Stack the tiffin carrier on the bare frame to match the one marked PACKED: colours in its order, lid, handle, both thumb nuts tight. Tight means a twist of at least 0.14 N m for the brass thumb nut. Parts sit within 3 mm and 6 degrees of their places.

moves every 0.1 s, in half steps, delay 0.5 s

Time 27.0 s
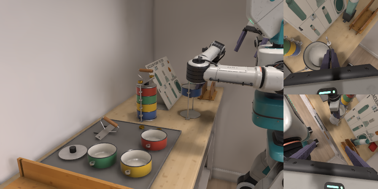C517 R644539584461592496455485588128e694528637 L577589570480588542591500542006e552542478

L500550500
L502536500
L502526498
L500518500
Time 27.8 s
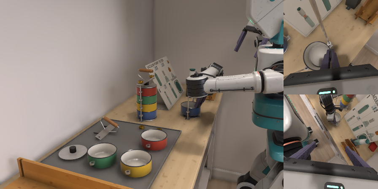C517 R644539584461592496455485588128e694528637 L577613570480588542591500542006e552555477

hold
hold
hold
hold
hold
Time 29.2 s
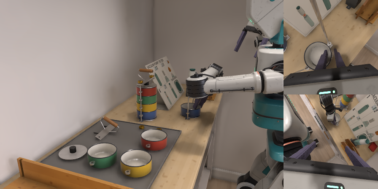C517 R644539584461592496455485588128e694528637 L576611570480589542590500543028e552555477

L500398500
L496398496
L489404485
L470428462
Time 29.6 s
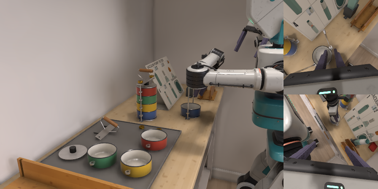C517 R644539584461592496455485588128e694528637 L577591570481589542591500542028e552545478

L451454439
L438478424
L437496418498498500500
L439504416
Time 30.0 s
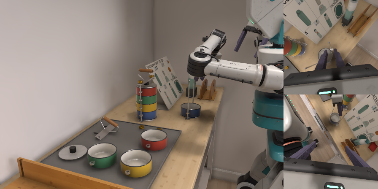C517 R644539584461592496455485588128e694528637 L576566568481589542591500542028e553530478

L439506418
L439508416498500500500
L441510416
L443516415496500498500
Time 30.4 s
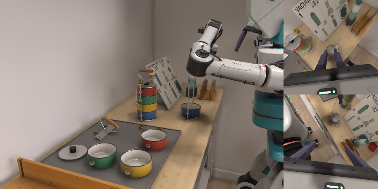C517 R644539584461592496455485588128e694528637 L565559555481589542590500543028e550529467

L445518415
L447520415
L449522413498498500500
L449524413
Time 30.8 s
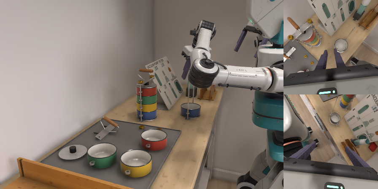C517 R644539584461592496455485588128e694528637 L550561534481589541590500543028e549536441

L449524415
L449524415498500500500
L449524413496500500500e540504440
L451524413e544498440
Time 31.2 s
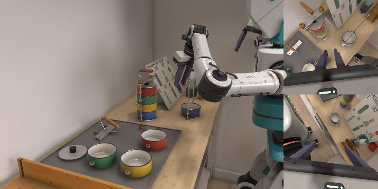C517 R644539584461592496455485588128e694528637 L538565515481590540590500543028e555542422

L451526413498498500503e543502448
L453528411
L455530411498498500504
L457530411
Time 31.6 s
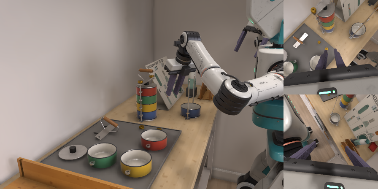C517 R644539584461592496455485588128e694528637 L528570498482590539590500543028e561545411

L459532411498500500507
L459534411
L461536412498500500510
L463538414
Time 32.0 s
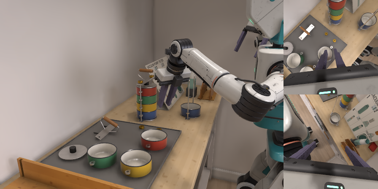C517 R644539584461592496455485588128e694528637 L517577476481591538590500544028e573545397

L465542418
L472554434
L481564455
L490558473
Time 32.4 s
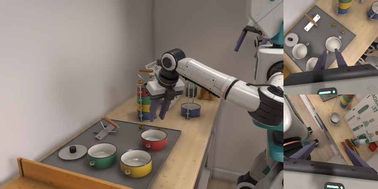C517 R644539584461592496455485588128e694528637 L509583459482591538590500544038e578545392

L495542490
L498522498
hold
hold
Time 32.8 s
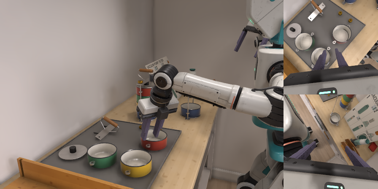C517 R644539584461592496455485588128e694528637 L502594443482591537590500544038e582545389

hold
L502512500498498500500
L502526500
L502536500
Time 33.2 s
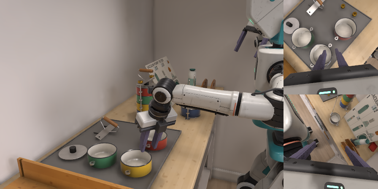C517 R644539584461592496455485588128e694528637 L501602440482591537590500544038e583546389

L500538498500498500500
L500532500
L500526500
L500514500
hold
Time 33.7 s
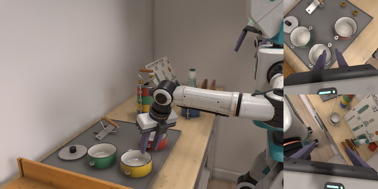C517 R644539584461592496455485588128e694528637 L501606440482591536589500545038e584546388

hold
L500500500500500500462
hold
hold
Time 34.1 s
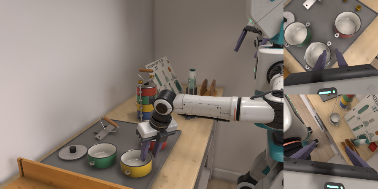C517 R644539584461592496455485588128e694528637 L501612440481591536589500546038e584547388

hold
hold
hold
hold
hold
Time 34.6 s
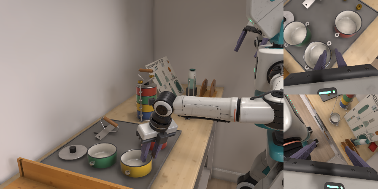C517 R644539584461592496455485588128e694528637 L501613440481591536589500546013e584547388

L500476500
L500450502
L504422508
L513408521
L526414542
L538430564
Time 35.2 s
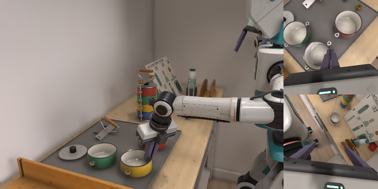C517 R644539584461592496455485588128e694528637 L501612440482592536589500546006e584547388

L548444579
L549452583
L551458585e477498515
L553458585e473494516
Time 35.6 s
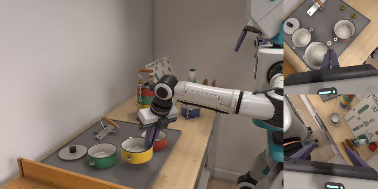C517 R644539584461592496455485588128e694528637 L503595443481591536589500546006e583545388

L555460583
L557462583
L559464584
L559464584
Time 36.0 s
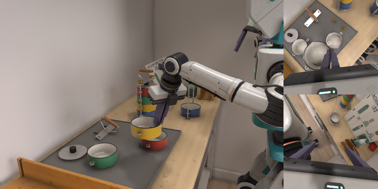C517 R644539584461592496455485588128e694527637 L514583461481592535589501546006e580545391

L561466584
L563468582
L563470582502502500500e456480562
L565470582
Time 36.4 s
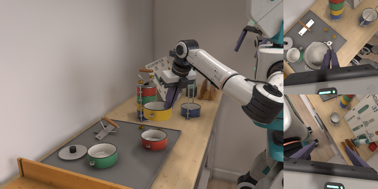C517 R644539584461592496455485588128e694527637 L526575479481592536589501546006e572544398

L567470582
L568474580
L568476580
L568478580
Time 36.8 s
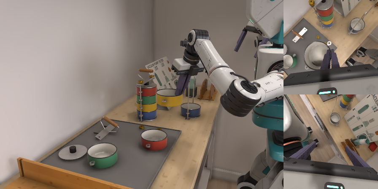C517 R644539584461592496455485588128e694528637 L540567498481591536589501546006e561542411

L569480580
L572482578
L574484578
L574486578
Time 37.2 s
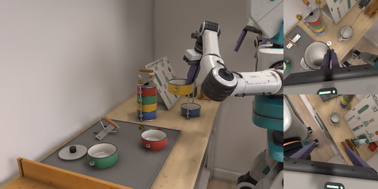C517 R644539584461592496455485588128e694528637 L555561516481591536589500545006e552535430

L574490576
L576494574
L574496572
L568496568
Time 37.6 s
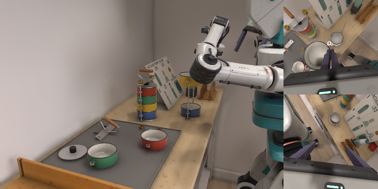C517 R644539584461592496455485588128e694527637 L570557533481591536589500545006e550527453

L553498551
L536498534
L517498517
L506500504
